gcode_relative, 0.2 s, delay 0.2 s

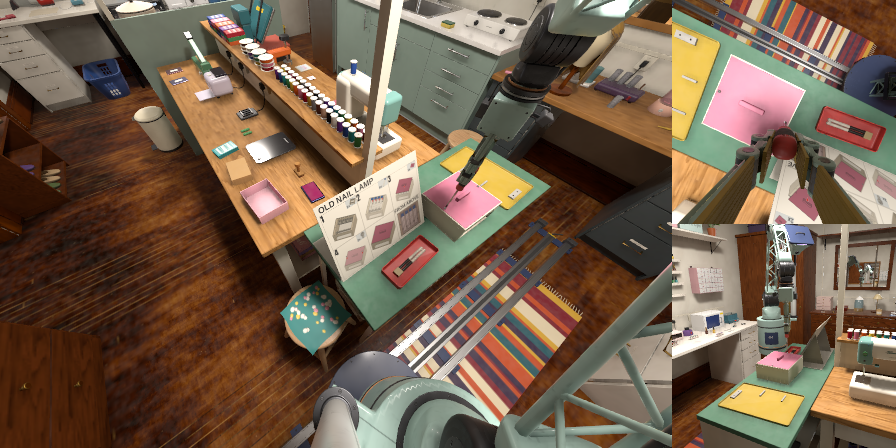R 688 147 1074, 0 0 -100, -99 13 0, 31. Base. Camera 41 245 1565, 48 27 -84, 50 -87 0

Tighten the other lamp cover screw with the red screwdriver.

G91 G1 X-1.2 Y0.3 Z-0.3 A-0.1 B0.2 C17.9 S0.0
